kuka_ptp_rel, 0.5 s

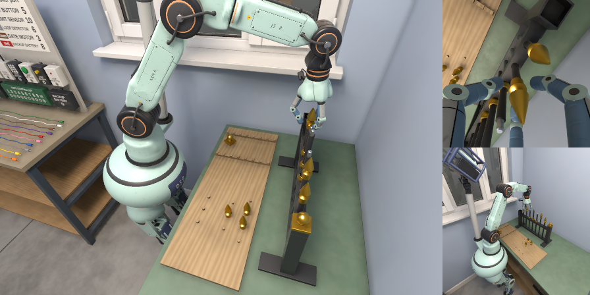R joints -13 22 80 -2 68 13, 536 124 324, 7 1 -100, 100 2 7, 41, tips 0 -28 146, 26 15 146, -24 14 146. Torso joints 304. Base. Camera 488 -555 787, -27 70 -67, 95 32 -5

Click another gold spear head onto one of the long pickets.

PTP_REL {A1 -0.04, A2 -0.55, A3 -2.06, A4 0.02, A5 2.61, A6 -0.03}
GRIP(38.1)
